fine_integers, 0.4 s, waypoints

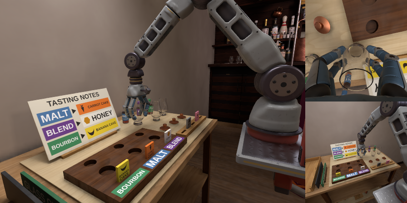R 836 112 102, 1 0 -100, 23 97 0, 49, tips 19 -32 146, 18 33 146, -18 33 146, -18 -32 146. Base. Camera 361 754 336, 51 -84 -21, -86 -51 -3
83582,11241,10178,3601,31128,5,4925,1892,-3229,14610,1842,3296,14629,-1842,3286,14620,-1842,-3244,14603,0,0,0

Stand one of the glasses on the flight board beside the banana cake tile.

77937,26317,10950,2337,31291,98,3426,1854,-1590,14218,1842,902,13970,-1842,899,13959,-1842,-894,13972,-2,2,0
